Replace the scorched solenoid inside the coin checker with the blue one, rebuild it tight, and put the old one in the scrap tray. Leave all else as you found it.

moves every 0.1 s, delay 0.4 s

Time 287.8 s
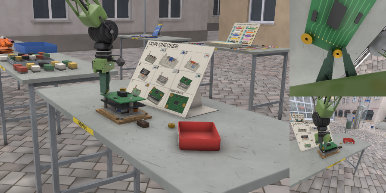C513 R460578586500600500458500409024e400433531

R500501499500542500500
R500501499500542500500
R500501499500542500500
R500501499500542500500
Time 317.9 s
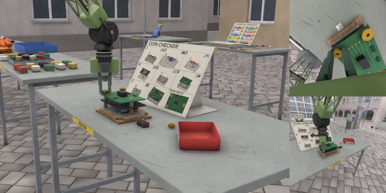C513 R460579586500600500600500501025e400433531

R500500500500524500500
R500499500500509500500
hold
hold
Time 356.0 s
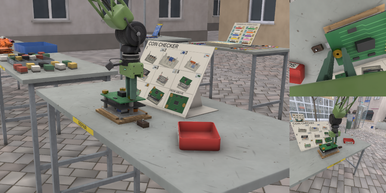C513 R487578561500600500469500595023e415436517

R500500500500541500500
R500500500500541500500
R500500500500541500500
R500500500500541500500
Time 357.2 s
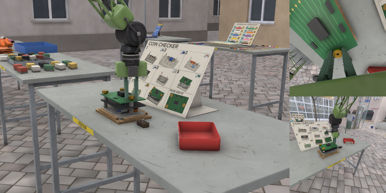C513 R487578561500600500600500506023e415436517

R500500500500539500500
R500500500500525500500
hold
hold
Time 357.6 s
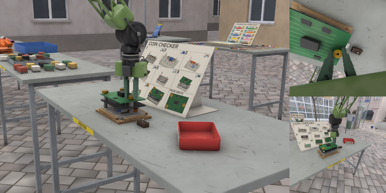C513 R487578561500600500586500448023e415436517

R500500500500500500500
R500500500500497500510
R500500500500483500509
R500500500500468500500
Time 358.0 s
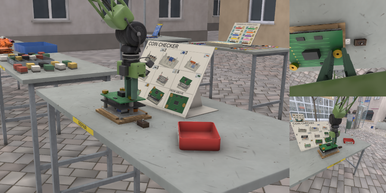C513 R487578561500600500567500426023e415436517

R500500500500460500500
R500500500500459500500
R500500500500459500500
R500500500500459500500
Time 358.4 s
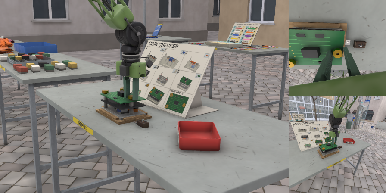C513 R487578561500600500582500443032e415436517

R500500500500459500500
R500500500500459500500
R500500500500459500500
R500500500500459500500
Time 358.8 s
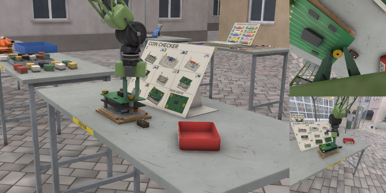C513 R487578561500600500600500501032e415436517

R500500500500458500500
R500500500500458500500
R500500500500459500500
R500500500500459500500
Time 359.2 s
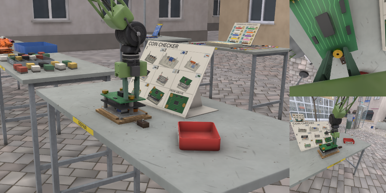C513 R487578561500600500582500557032e415436517

R500500500500459501500
R500500500500459501500
R500500500500459500500
R500500500500459500500
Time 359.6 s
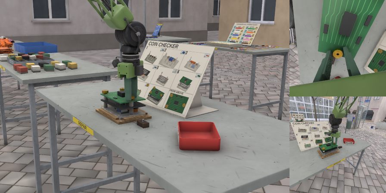C513 R487578561500600500534500594032e415436517

R500500500500459500500
R500500500500459500500
R500499500500459500500
R500500500500458500500
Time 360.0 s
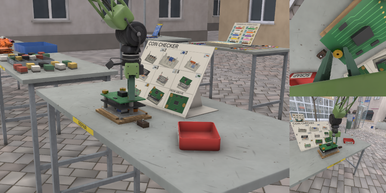C513 R487578561500600500474500597032e415436517

R500501500500458500500
R500500500500459500500
R500500500500459500500
R500500500500459500500
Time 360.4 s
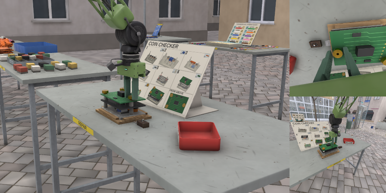C513 R487578561500600500423500564032e415436517

R500500500500459500500
R500500500500459500500
R500500500500459500500
R500500500500459500500
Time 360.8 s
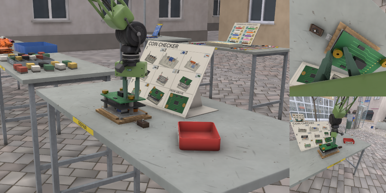C513 R487578561500600500400500509032e415436517

R500500500500459500500
R500500500500459500500
R500500500500459500500
R500500500500459500500
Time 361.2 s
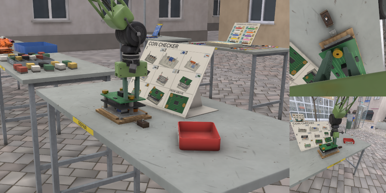C513 R487578561500600500413500451032e415436517

R500500500500458500500
R500500500500458500500
R500500500500459500500
R500500500500459500500
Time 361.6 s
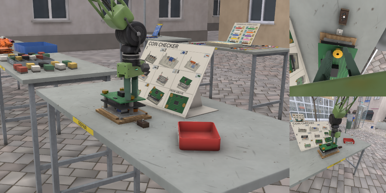C513 R487578561500600500457500410032e415436517

R500500500500462500500
R500500500500476500500
R500500500500491500500
hold
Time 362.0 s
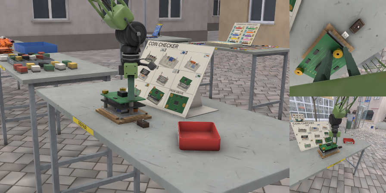C513 R487578561500600500516500401032e415436517

hold
R500500500500517500481
R500500500500534500500
R500500500500541500500
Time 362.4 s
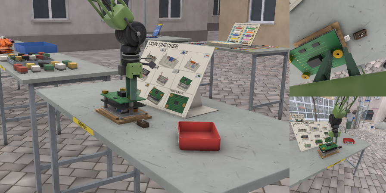C513 R487578561500600500537500407032e415436517

R500500500500541500500
R500500500500541500500
R500500500500542500500
R500500500500542500500
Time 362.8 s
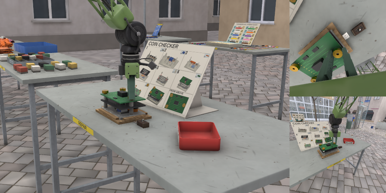C513 R487578561500600500499500400025e415436517

R500500500500541500500
R500500500500541500500
R500500500500541500500
R500500500500541500500
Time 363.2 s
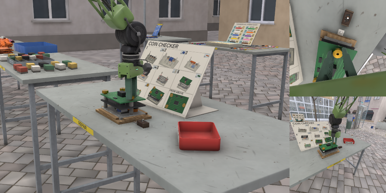C513 R487578561500600500442500419024e415436517

R500500500500541500500
R500500500500542500500
R500500500500542500500
R500500500500541500500
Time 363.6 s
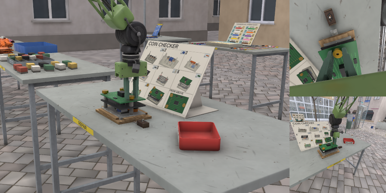C513 R487578561500600500406500466024e415436517

R500500500500541500500
R500500500500541500500
R500500500500541500500
R500500500500541500500
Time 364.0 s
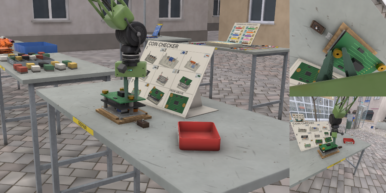C513 R487578561500600500404500526024e415436517

R500500500500541500500
R500500500500541500500
R500500500500542500500
R500500500500542500500
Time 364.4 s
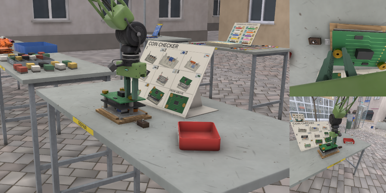C513 R487578561500600500436500577024e415436517

R500500500500541500500
R500500500500541500500
R500500500500541500500
R500500500500541500500
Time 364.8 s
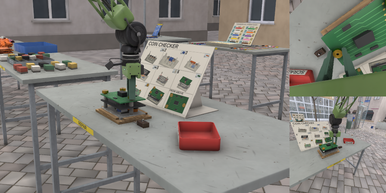C513 R487578561500600500491500600024e415436517

R500500500500541500500
R500500500500542500500
R500500500500542500500
R500500500500541500500
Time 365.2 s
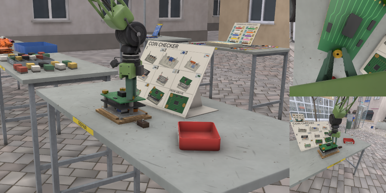C513 R487578561500600500549500587024e415436517

R500500500500541500500
R500500500500541500500
R500500500500541500500
R500500500500541500500
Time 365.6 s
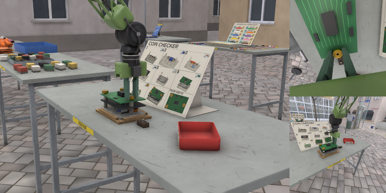C513 R487578561500600500590500543024e415436517

R500500500500541500500
R500500500500542500500
R500500500500542500500
R500500500500538500500
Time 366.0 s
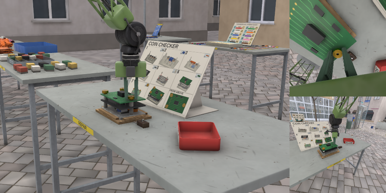C513 R487578561500600500599500484024e415436517

R500500500500524500500
hold
hold
hold
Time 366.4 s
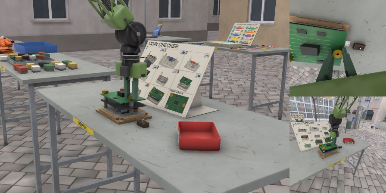C513 R487579561500600500573500431024e415436517

R500500500500483500510
R500500500500466500508
R500500500500458500500
R500500500500457500500
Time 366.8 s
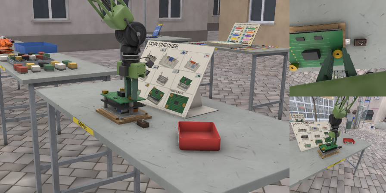C513 R487579561500600500567500426024e415436517

R500500500500458500500
R500500500500458501500
R500500500500458500500
R500500500500458500500
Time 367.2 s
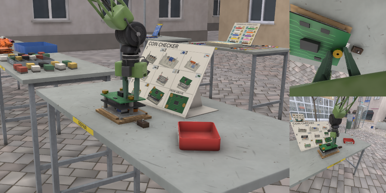C513 R487579561500600500596500472032e415436517

R499499500500458500500
R500500500500458500500
R500500500500457500500
R500500500500457500500
